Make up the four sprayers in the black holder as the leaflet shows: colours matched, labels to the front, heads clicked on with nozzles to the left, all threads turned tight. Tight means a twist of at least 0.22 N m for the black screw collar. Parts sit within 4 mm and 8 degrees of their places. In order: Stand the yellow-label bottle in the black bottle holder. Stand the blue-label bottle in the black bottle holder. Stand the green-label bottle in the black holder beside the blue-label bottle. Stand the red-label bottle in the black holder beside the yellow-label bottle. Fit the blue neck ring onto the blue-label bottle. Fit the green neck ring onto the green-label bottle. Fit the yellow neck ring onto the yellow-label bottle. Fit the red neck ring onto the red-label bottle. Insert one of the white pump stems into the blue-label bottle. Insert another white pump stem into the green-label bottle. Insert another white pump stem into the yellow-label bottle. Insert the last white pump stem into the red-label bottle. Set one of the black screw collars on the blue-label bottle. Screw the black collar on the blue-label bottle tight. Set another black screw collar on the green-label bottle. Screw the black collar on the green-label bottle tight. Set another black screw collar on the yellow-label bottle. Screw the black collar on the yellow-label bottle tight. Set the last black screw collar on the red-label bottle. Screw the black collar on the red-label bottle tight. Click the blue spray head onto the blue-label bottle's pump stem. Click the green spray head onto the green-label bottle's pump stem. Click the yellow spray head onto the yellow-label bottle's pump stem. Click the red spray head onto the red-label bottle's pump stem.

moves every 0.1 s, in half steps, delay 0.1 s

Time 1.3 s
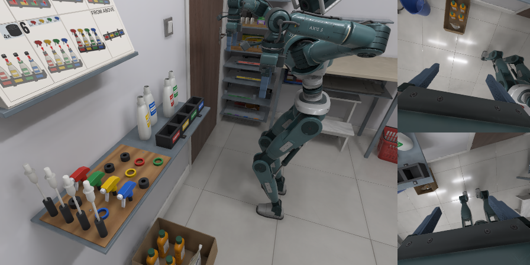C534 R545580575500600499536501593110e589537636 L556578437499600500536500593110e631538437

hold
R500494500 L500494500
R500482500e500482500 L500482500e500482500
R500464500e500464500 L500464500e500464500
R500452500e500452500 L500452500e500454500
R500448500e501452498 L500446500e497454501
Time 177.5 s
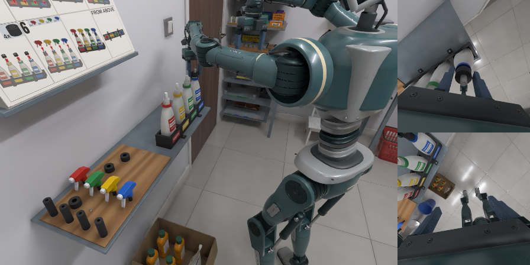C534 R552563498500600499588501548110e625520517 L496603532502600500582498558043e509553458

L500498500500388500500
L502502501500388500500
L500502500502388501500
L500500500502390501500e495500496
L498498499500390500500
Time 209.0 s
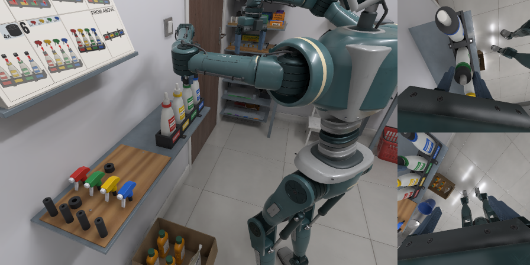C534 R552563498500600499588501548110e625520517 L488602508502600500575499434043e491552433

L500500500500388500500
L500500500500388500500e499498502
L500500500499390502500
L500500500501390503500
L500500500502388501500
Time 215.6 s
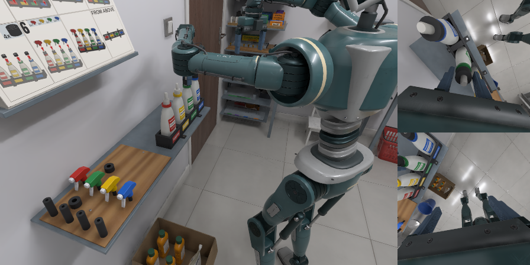C534 R552563498500600499588501548110e625520517 L488602508501600500552500415043e491552433

L500498500502388501500
L500500500500388500500
L500500500500388500500
L500502500502390501500e499498502
L500500500502390501500
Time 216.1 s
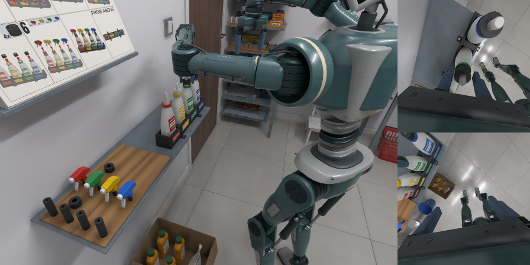C534 R552563498500600499588501548110e625520517 L488602508501600500600499499043e491553433

L500500500502388501500
L500500500500388500500
L500500500502388501500e499498502
L500500500502388501500
L500500500502388501500
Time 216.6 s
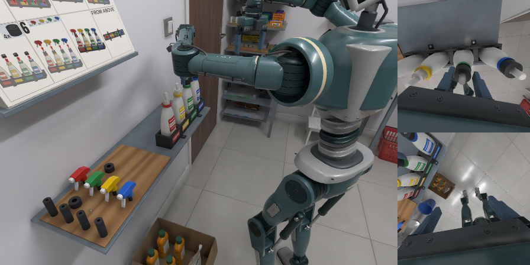C534 R552563498500600499588501548110e625520517 L488602508501600500555500583043e491553433

L500500500500390500500
L500500500502390501500e499496502
L500500500502388501500
L500500500502388501500
L500500500502392501500
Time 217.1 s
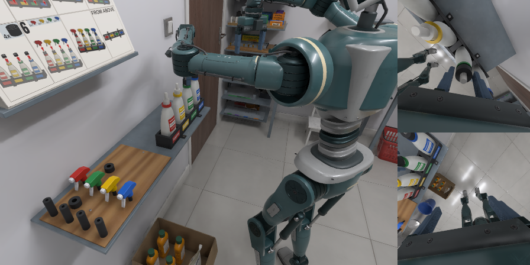C534 R552563498500600499588501548110e625520517 L488602508500600500459500591043e491553433

L500500500502412501500
L500500500500434500483e500496500
L500500500500462500500
L500500500500482500500
L500500500500494500500
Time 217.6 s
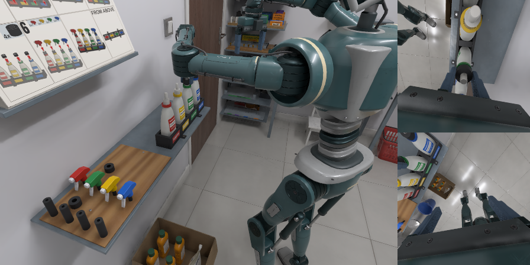C534 R552563498500600499588501548110e625520517 L488602508501600500410500543035e491553433

hold
hold
L500500500500544500500
L500500500500588500500
L500500500498608499500
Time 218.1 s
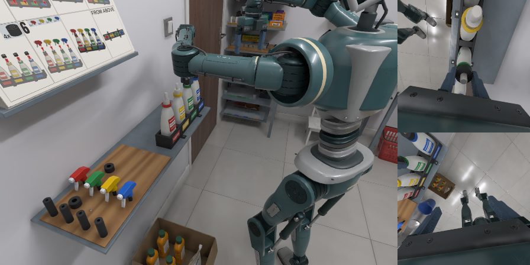C534 R552563498500600499588501548110e625520517 L488602508501600500414500550034e491553433

L500500500498608499500e500494500
L500500500498608499500
L500500500499608497500
L500500500499608497500
L500500500498608499500
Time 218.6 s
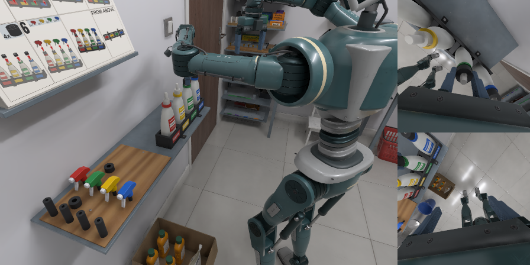C534 R552563498500600499588501548110e625520517 L488603508501600500493500600034e491553433

L502500501500608500500e499496497
L502500501499610497500
L500500500499610497500
L500500500499608497500
L502500501498608499500e500494500
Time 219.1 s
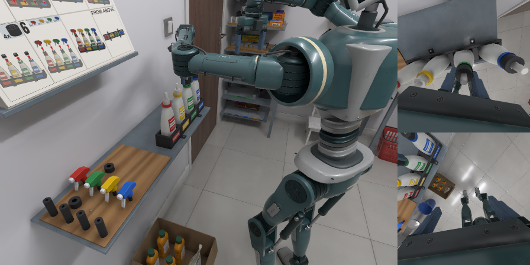C534 R552563498500600499588501548110e625520517 L488603508501600500579499561034e491553433

L502500501498608499500
L503500499498610499500
L501500498499608497500
L501500498499610497500
L500500500499608497500e499494502
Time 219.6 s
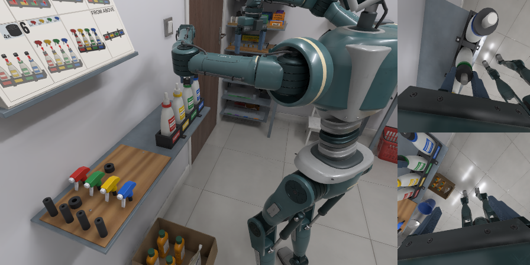C534 R552563498500600499588501548110e625520517 L488603508500600500595500469034e491553433

L500500500496608498500
L501500498496608498500
L501500498498610499500
L501500498499610497500
L501500498498610499500e499496502
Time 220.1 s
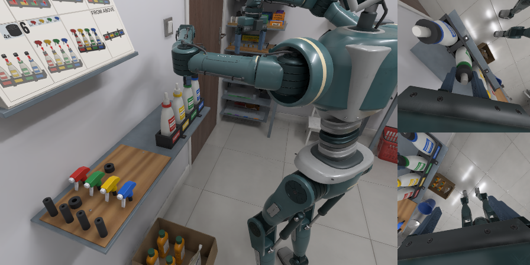C534 R552563498500600499588501548110e625520517 L488603508500600500527500404034e491552433

L500500500498608499500
L500500500498608499500
L500500500498608499500
L500500500498610499500e499494502
L500500500498602499500
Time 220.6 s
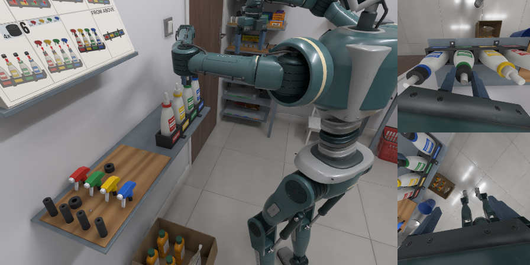C534 R552563498500600499588501548110e625520517 L488603508500600500435500424034e491552433

L500500500500566500500
hold
L500500500500504500500
hold
L500500500500500500510
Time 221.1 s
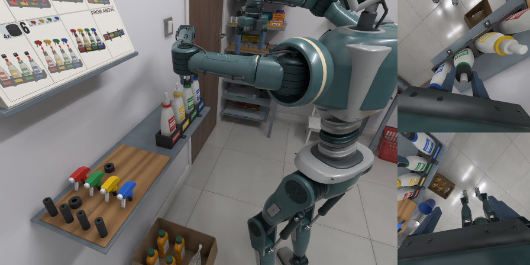C534 R552563498500600499588501548110e625520517 L488603508500600500407500463034e491552433

L500500500500496500508
L500500500500486500500
L500500500500450500500
L500500500502414501500
L500500500502394501500e498496499
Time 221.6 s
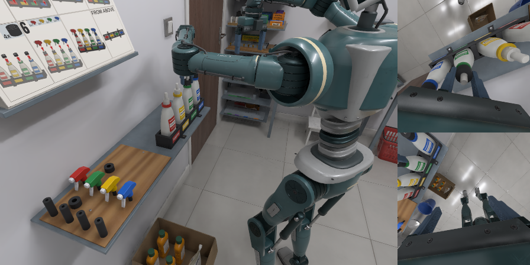C534 R552563498500600499588501548110e625520517 L488603508501600500419500442034e491552433

L500500500502390501500
L500498500502388501500
L500500500502388501500
L500500500500388500500
L500502500500388500500e500496500
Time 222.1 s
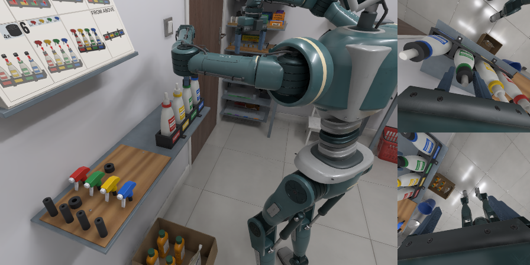C534 R552563498500600499588501548110e625520517 L488603508500600501505501400042e491552433

L502500501500390500500
L500498500502390501500
L500500500502388501500
L499502497502388501500
L500500500500388500500e500496500
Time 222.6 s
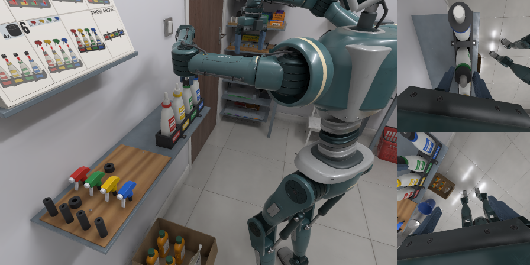C534 R552563498500600499588501548110e625520517 L488603508501600501587500450042e491553433

L500500500500388500500
L502498501502390501500
L500500500502390501500
L500500500502388501500
L500502500500388500500e501500503
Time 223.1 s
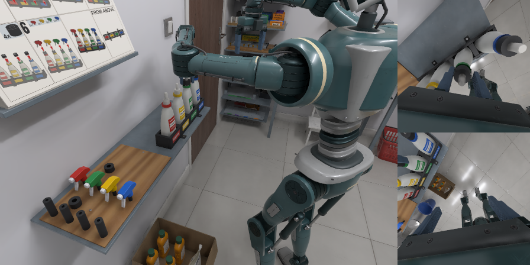C534 R552563498500600499588501548110e625520517 L488603508500600501589499546042e491553433

L500500500500388500500
L500498500502388501500
L500500500502390501500e499500497
L500500500502390501500
L499500502502390501500
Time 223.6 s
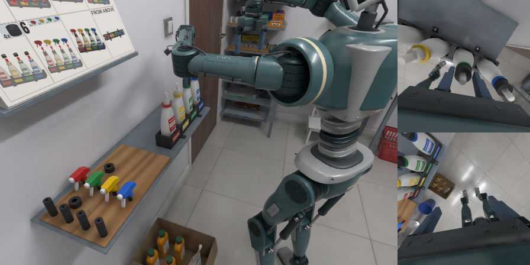C534 R552564498500600499588500548110e625520517 L488603508501600500509500600042e491553433

L500500500502388501500e499498497
L500500500502388501500
L500500500500392500500
L500500500500410500500
L500500500502436501483
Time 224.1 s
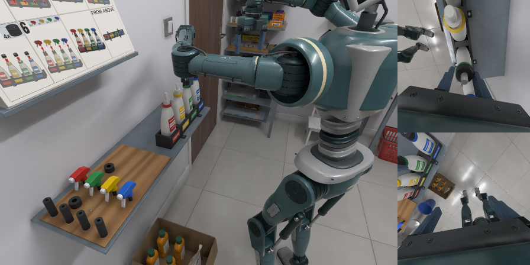C534 R552563498500600499588501548110e625520517 L488603508501600500422501562042e491554433

L500500500500462500500
L500500500500482500500
L502500501500494500500
hold
hold
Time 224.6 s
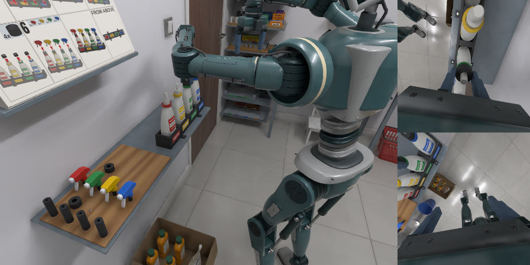C534 R552563498500600499588501548110e625520517 L488603508500600500409500541035e491554433

L500500500498542499500e500492500
L500502500498582499500
L500502500498600499500
L501502498498602499500
L498502499498604499500
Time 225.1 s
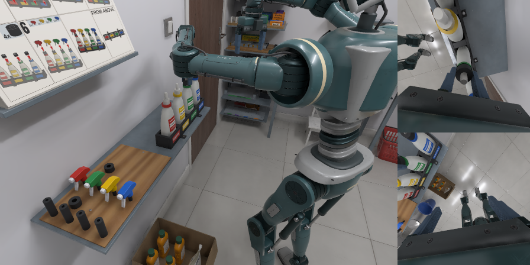C534 R552563498500600499588501548110e625520517 L488603508500600500444500583035e491554433

L498502499498604499500e500496500
L498502499498602499500
L500502500498602499500
L500502500500602500500
L499502502500602500500e499496502
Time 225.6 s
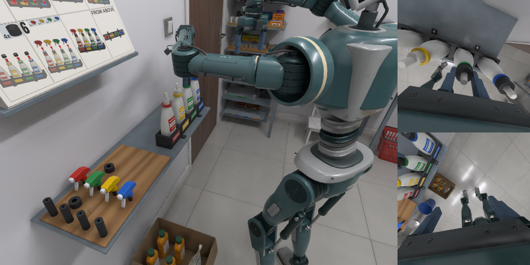C534 R552563498500600499588501548110e625520517 L488603508501600500534500594035e491553433

L499502502498602499500
L499502502500604500500
L500502500500604500500
L500502500500598500500e499498502
L499502502500574500500
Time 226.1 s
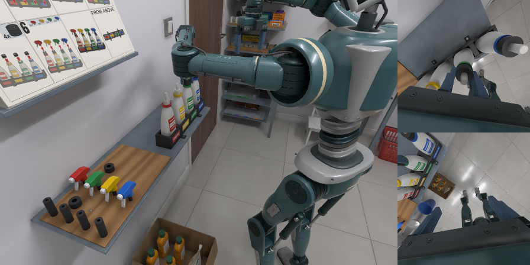C534 R552563498500600499588501548110e625520517 L488603508501600500595499530035e491553433

L499502502500548500500
L501502503500534500500
L502502501500530500500
L500502500500530500500
L500502500500530500500
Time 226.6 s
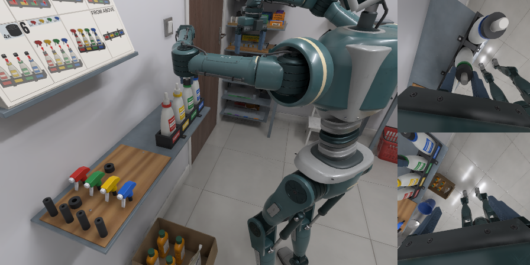C534 R552563498500600499588501548110e625520517 L488603508501600500599499490035e491553433

L500502500500530500500
L502502501500530500500
L502502501500530500500e499492502
L499502502500530500500
L499502502500530500500
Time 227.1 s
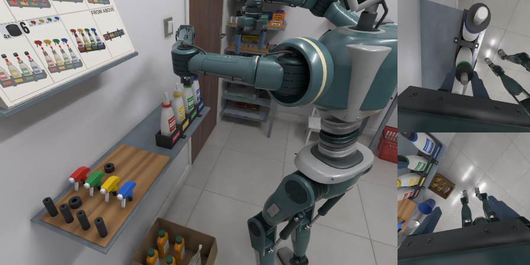C534 R552563498500600499588501548110e625520517 L488603508500600500593500463035e491553433

L500502500500530500500
L500502500500530500500
L500502500500530500500
L500502500500532500500
L502502501500532500500
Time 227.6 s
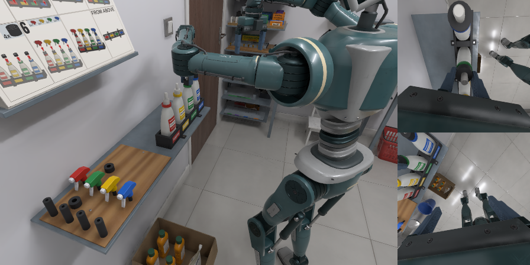C534 R552563498500600499588501548110e625520517 L488603508500600500580500440035e491552433

L502502501500532500500
L502502501500530500500
L500502500500522500500
L502502501500516500500
L502502501500514500500
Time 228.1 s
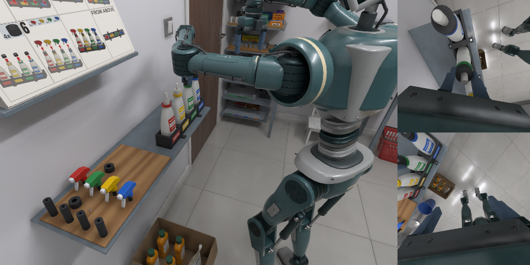C534 R552563498500600499588501548110e625520517 L488603508500600500564500423035e491553433

L502502501500512500500
L502502501500512500500
L502502501500512500500
L500500500500500500500
hold
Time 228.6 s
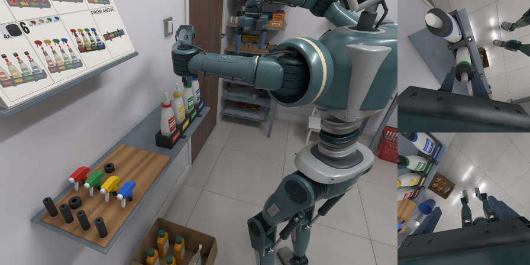C534 R552563498500600499588501548110e625520517 L488603508500600500557500418035e491553433

L500500500500496500500
hold
hold
L500500500500484500500
L500500500500470500500
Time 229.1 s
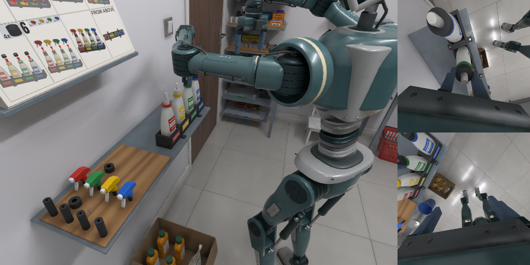C534 R552563498500600499588501548110e625520517 L488603508500600500560500420035e491553433

L500500500500474500500
L500500500502490501513
hold
hold
hold
